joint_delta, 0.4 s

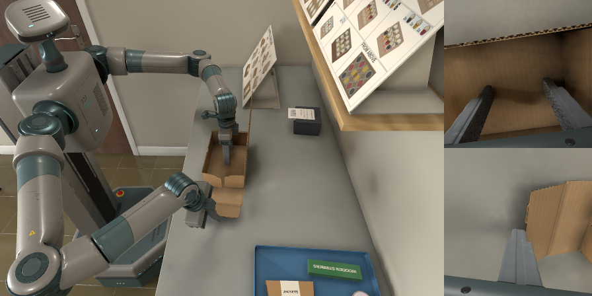R joints 74 70 -77 116 -98 68 -121, 575 -350 38, 28 25 -93, 18 94 30, 0. L joints 82 11 -87 87 -98 91 -112, 616 -28 15, 1 0 -100, 12 99 0, 79. Torso joints 610. Base. Camera 644 -861 845, -5 72 -69, 100 2 -5

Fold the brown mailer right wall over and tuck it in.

R462537537484627375426501 L492500493500491492501501 T499 B500500500
